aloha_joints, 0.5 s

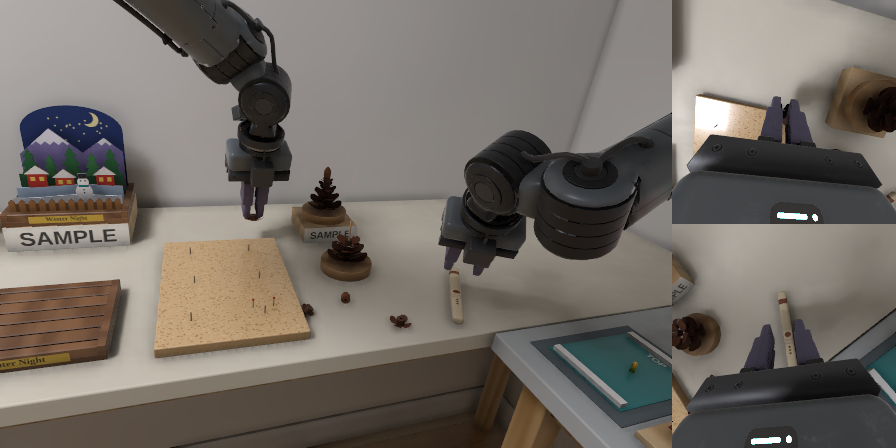R joints 15 26 -97 92 76 -73 -128, 305 -160 68, 50 -29 -81, -51 -86 -1, 30. L joints 43 17 -75 61 -41 -44 -74, 540 109 65, 31 2 -95, 3 -100 -2, 11. Torso joints 639. Base. Camera -144 221 354, 85 -33 -41, -32 -94 10
[0.751, 0.304, -1.304, 1.060, -0.724, -0.771, -1.299, 0.12, 0.270, 0.458, -1.689, 1.613, 1.334, -1.274, -2.229, 0.32, 0.639, 0.000, 0.000, 0.000]

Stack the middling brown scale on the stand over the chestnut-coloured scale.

[0.825, 0.385, -1.495, 1.396, -0.785, -0.621, -1.667, 0.10, 0.270, 0.458, -1.691, 1.613, 1.336, -1.274, -2.230, 0.32, 0.639, 0.000, 0.000, 0.000]
